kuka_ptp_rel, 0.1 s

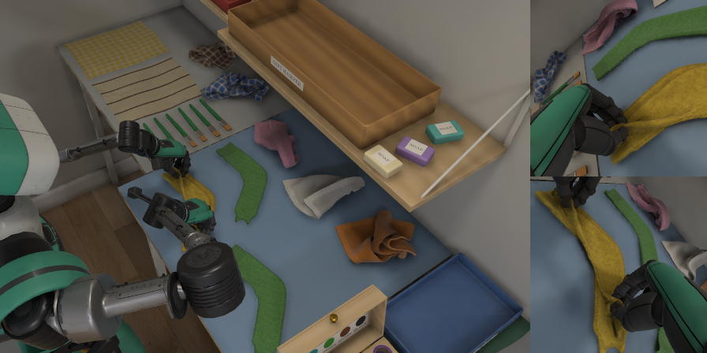R joints -59 147 57 127 47 -57 91, 448 -21 20, 0 -1 -100, 94 34 -1, 0, tips 15 45 122, 20 58 125, 4 56 124, -12 52 122, -27 54 109. L joints 32 36 -27 125 20 -92 41, 505 170 22, 0 0 -100, -100 -4 0, 0, tips 17 -44 122, 21 -59 125, 4 -57 124, -12 -53 122, -27 -55 109. Torso joints 171. Base. Camera 144 -751 1092, 39 54 -75, 82 -58 1

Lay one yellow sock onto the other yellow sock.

R: SET_thumb({thumb_x -0.6, thumb_y -3.0, thumb_z 1.5})
R: SET_index({index_x 0.6, index_y 2.5, index_z 1.5})
R: SET_middle({middle_x -0.1, middle_y 1.4, middle_z 0.4})
R: SET_little({little_x 0.2, little_y 1.3, little_z 0.0})
L: SET_thumb({thumb_x -0.7, thumb_y 3.2, thumb_z 1.2})
L: SET_index({index_x -0.1, index_y -1.5, index_z 0.5})
L: SET_middle({middle_x -0.1, middle_y -1.1, middle_z 0.5})
L: SET_ring({ring_x 0.0, ring_y -1.0, ring_z 0.0})
